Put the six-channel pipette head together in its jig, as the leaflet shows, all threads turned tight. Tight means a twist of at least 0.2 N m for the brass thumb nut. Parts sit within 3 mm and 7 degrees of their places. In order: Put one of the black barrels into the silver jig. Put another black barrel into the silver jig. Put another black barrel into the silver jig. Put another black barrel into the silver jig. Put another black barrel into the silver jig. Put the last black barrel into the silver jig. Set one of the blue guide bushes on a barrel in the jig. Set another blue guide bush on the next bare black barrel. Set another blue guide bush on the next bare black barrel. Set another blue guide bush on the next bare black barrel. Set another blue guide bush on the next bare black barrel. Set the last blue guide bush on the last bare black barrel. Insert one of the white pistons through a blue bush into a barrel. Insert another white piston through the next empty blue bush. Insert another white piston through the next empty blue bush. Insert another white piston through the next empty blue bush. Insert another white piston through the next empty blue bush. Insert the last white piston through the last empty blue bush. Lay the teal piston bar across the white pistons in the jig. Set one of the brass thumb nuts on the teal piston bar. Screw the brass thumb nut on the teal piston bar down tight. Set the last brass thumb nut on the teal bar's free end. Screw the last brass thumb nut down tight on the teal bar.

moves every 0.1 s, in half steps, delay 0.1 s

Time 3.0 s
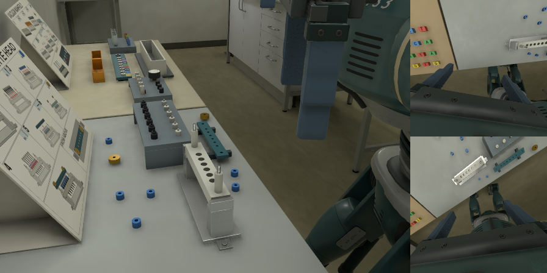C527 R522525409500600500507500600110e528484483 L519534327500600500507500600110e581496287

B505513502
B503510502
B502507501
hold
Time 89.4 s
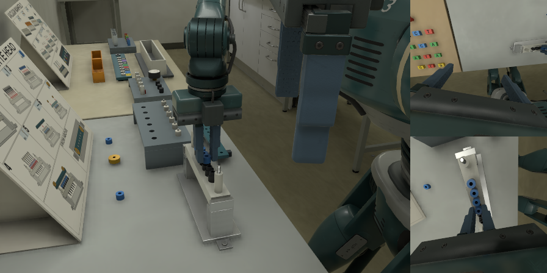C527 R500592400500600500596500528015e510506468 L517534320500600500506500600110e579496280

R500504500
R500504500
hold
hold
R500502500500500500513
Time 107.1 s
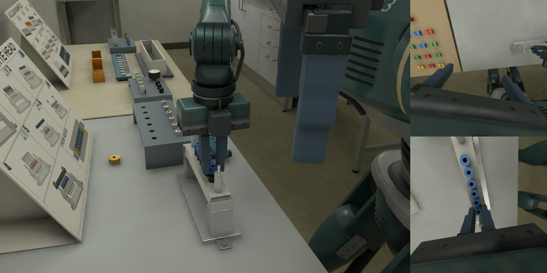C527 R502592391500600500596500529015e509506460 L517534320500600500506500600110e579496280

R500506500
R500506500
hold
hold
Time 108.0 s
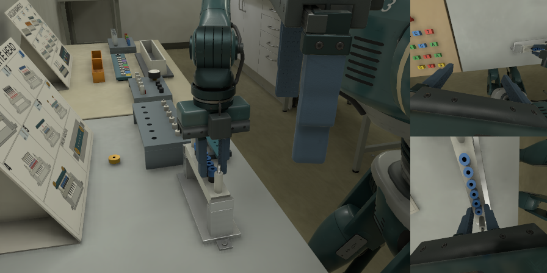C527 R502593391500600500596500529025e509507459 L517534320500600500506500600110e579496280

R500492500
R499480503
R493468519
R485460543
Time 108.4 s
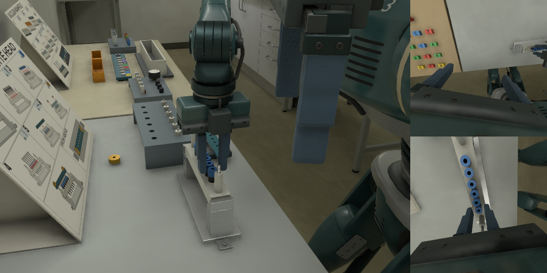C527 R502590392500600500596500529025e510506460 L517534320500600500506500600110e579496280

R478460569
R473466584
R468472591
R466478595
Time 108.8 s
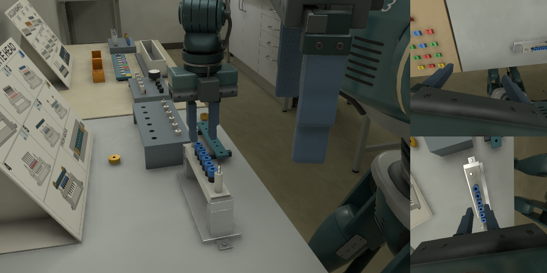C527 R497582407500600500596500529025e512502474 L517534320500600500506500600110e579496280

R465482598e528496582
R465486598e531498575
R467496597e531506571
R468508594
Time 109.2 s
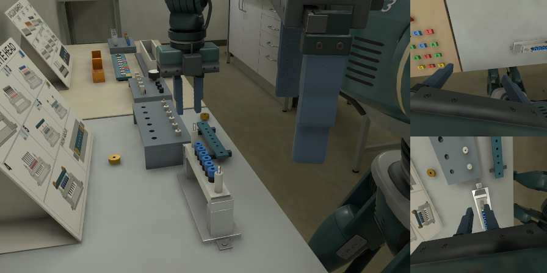C527 R489579427500600500596500529025e518502492 L517534320499600500506500600110e579496280

R469526586
R474548571
R482560550
R490558525
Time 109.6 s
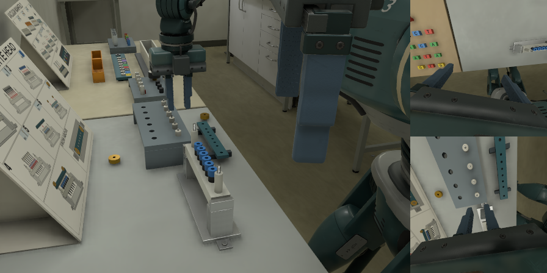C527 R484586445500600500596500529025e523507504 L517534320499600500506500600110e579496280

R496546509
R499528503
R500512500
R500504500
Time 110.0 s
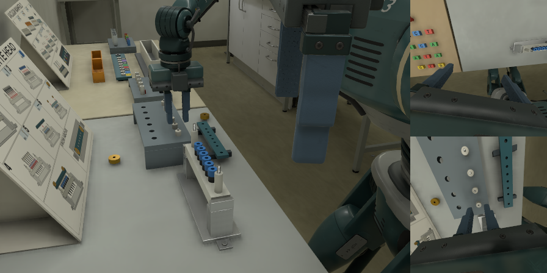C527 R483595447500600500596500529025e522512505 L517534320500600500506500600110e579496280

hold
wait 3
R500512500
R500524500e494504494
R500530500
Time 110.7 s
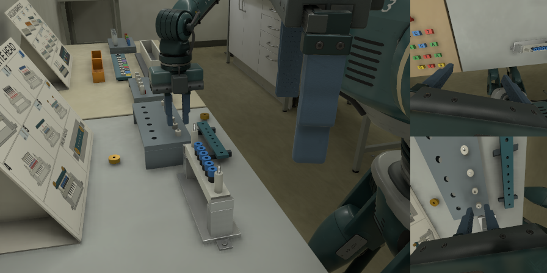C527 R483597447500600500596500529025e521513505 L517534320500600500506500600110e579496280

R500528500
R500522500
R500512500
R500506500
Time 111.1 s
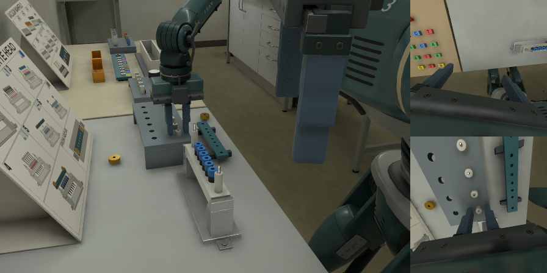C527 R483602447500600500596500529025e520515504 L517534320500600500506500600110e579496280

hold
hold
hold
R500498500500502500475
hold
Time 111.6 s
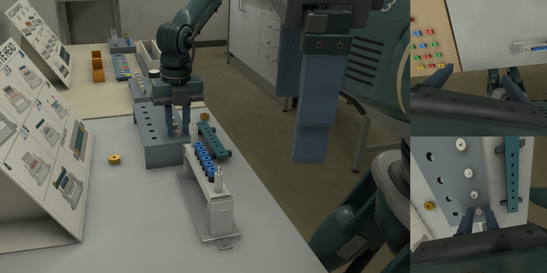C527 R483602447500600500596500529025e520515504 L517534320500600500506500600110e579496280

R500500500500500500500
hold
hold
hold
R500492500
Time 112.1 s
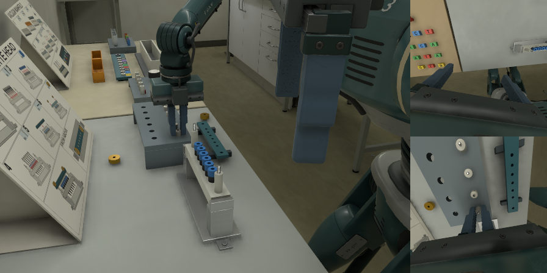C527 R483602447500600500596500528012e520515504 L517534320500600500506500600110e579496280

R500474500
R499448498
R501424497
R505412490
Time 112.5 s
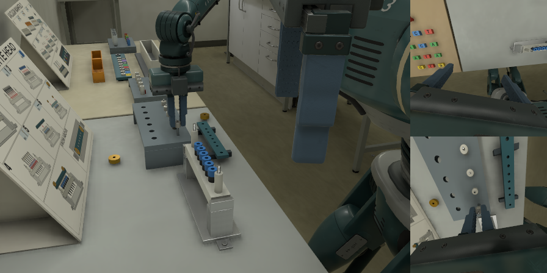C527 R483594447500600500596500528012e521513505 L517534320500600500506500600110e579496280

R512412471e511454488
R520420449e502454470
R526430429e495458458
R532444416e487464446
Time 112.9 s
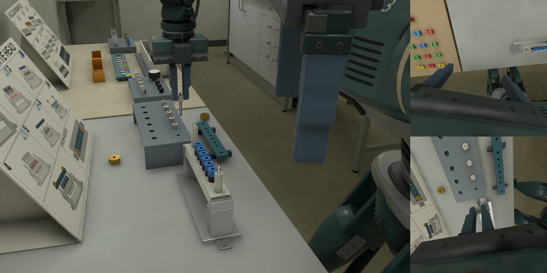C527 R486576439500600500596500528012e523503503 L517534320500600500506500600110e579496280

R537454405e484466437
R536476408e480476435
R531502419e479488437
R521528444
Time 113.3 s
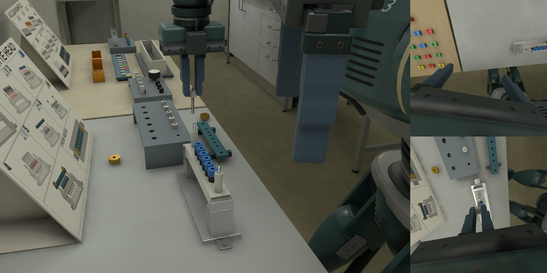C527 R493569420500600501596500528012e520496489 L517534320500600500506500600110e579496280

R509546470
R504546491
R502530499
R498512501
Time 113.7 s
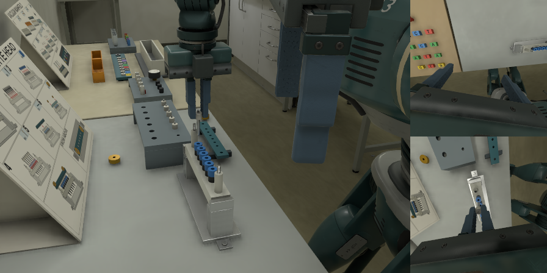C527 R496577414500600500596500528012e516499482 L517534320500600500506500600110e579496280

hold
hold
R500500500
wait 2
R500506500
R500514500
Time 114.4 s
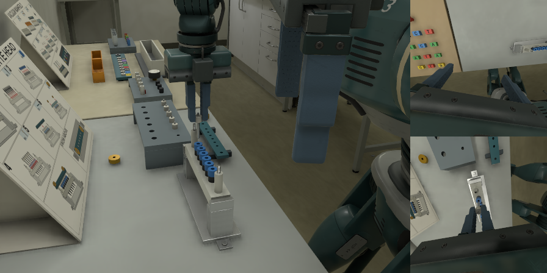C527 R495578414500600500596500528012e516499482 L517534320500600500506500600110e579496280

R501516502
R500510500
R500508500
R500510500
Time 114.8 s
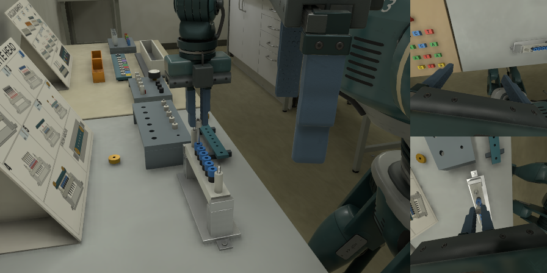C527 R495581414500600500596500528012e515501482 L517534320500600500506500600110e579496280

R500516500
R500524500
R500528500
R500526500
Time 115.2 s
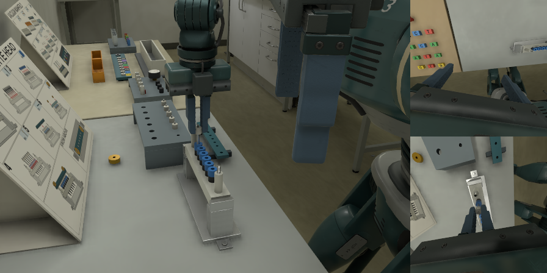C527 R495585414500600500596500528012e514502482 L517534320500600500506500600110e579496280

R500522500
R500518500
R500512500
R500508500
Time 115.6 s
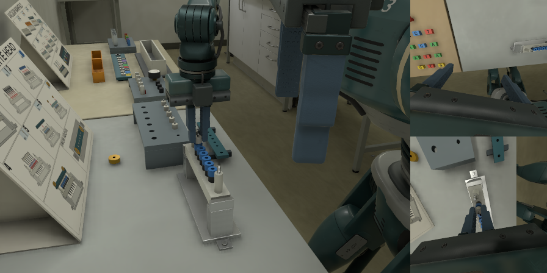C527 R495589414500600500596500528012e513505481 L517534320500600500506500600110e579496280

hold
R500502500
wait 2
R500502500500498500513
hold
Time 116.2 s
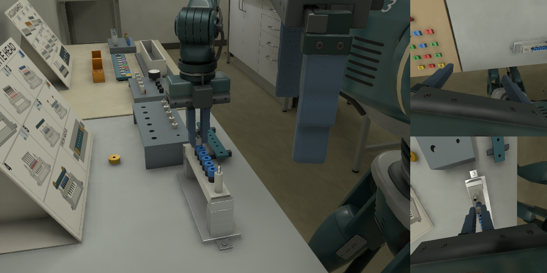C527 R495590414500600500596500529012e513505481 L517534320500600500506500600110e579496280

R500502500500500500500
hold
R500492500
R500476500
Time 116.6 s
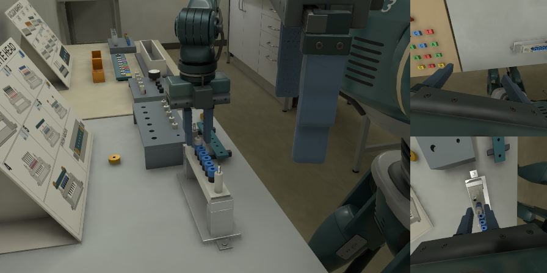C527 R495590414500600500596500529025e512505481 L517534320500600500506500600110e579496280

R498454508e515474512
R494432520e524466523
R485432540e529472541
R477452564e529488557
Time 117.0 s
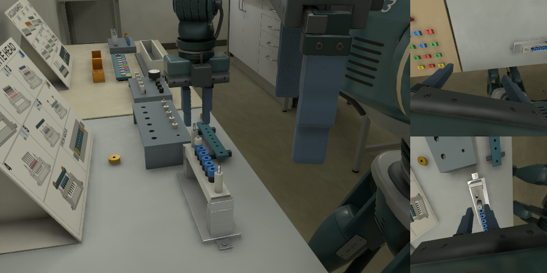C527 R494579417500600500596500529025e516500484 L517535320500600500506500600110e579496280

R468480584e528502565
R466504595
R464522596
R467534593
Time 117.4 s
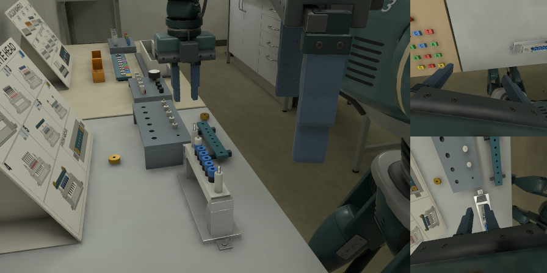C527 R488576435500600500596500529025e522500497 L517534320500600500506500600110e579496280

R469544586
R473556577
R478560559e506530525
R487558535e499522510
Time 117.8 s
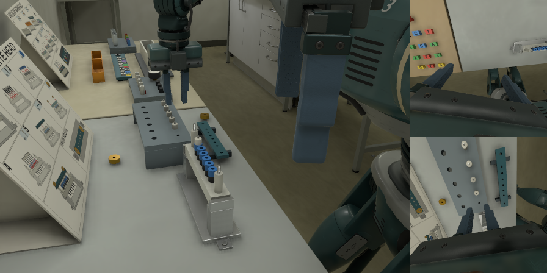C527 R481586453500600500596500529025e526508508 L517534320499600500506500600110e579496280

R494544516
R499528506
R500512500
hold
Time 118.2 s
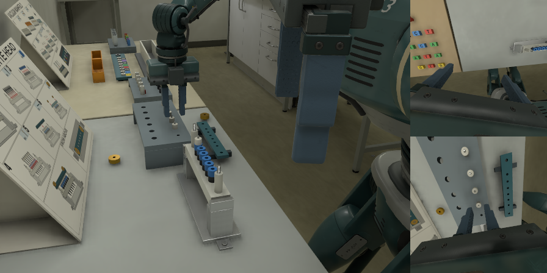C527 R480595456500600500596500529025e525512510 L517534320500600500506500600110e579496280

R499500498
hold
R500500500
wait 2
R500512500
R500524500
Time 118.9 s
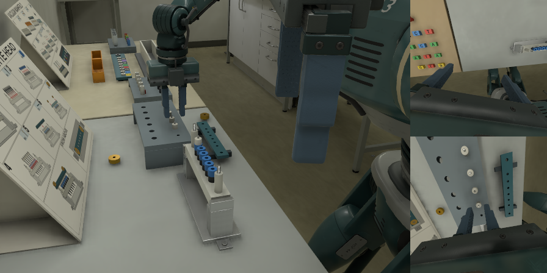C527 R480595456500600500596500529025e525512510 L517534320500600500506500600110e579496280

R500532500
R500530500
R500522500
R500514500
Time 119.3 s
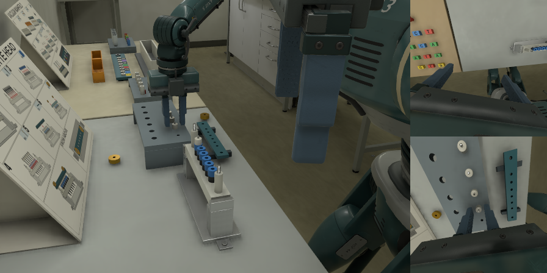C527 R480601456500600500596500529025e524515509 L517534320500600500506500600110e579496280

hold
hold
hold
R500500500500500500474
hold
